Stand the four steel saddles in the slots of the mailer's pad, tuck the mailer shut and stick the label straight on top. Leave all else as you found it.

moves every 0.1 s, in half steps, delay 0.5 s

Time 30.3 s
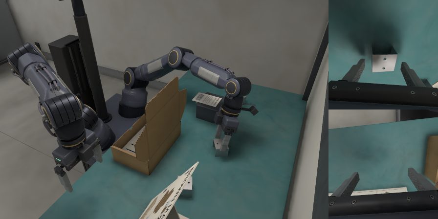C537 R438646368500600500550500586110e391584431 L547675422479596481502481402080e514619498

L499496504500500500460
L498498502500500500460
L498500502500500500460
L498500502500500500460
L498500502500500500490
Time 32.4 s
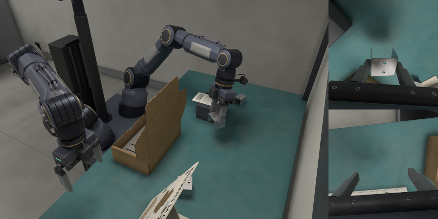C537 R438646368500600500550500586110e391584431 L545654442486597478537485408055e505598518

L468474556506460501500
L460476551506460501500
L455478550506460501500
L450480544504460499500
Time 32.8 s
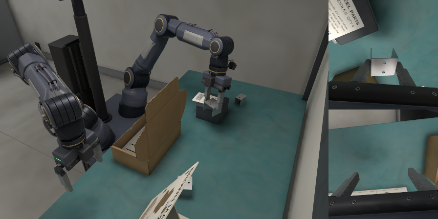C537 R438646368500600500550500586110e391584431 L541648455491597478561488422055e498590529

L450484540504462499500
L445488533504462501500
L440490530506460501500
L437492524504460499500
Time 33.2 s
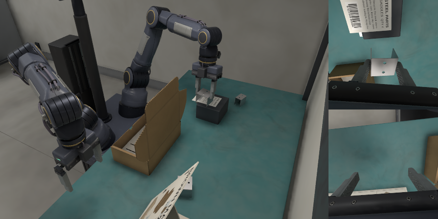C537 R438646368500600500550500586110e391584431 L534643465496598481582492443055e489585540

L436494520504460499500
L435498512504458499500
L434502506502458500500
L435504498502460500500
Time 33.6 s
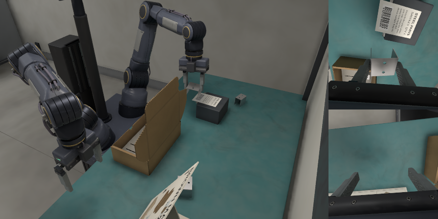C537 R438646368500600500550500586110e391584431 L523641472502599483594493467055e481583549

L436506494500460500500
L437510488500460500500
L439510483500460500500
L444512477500460500500
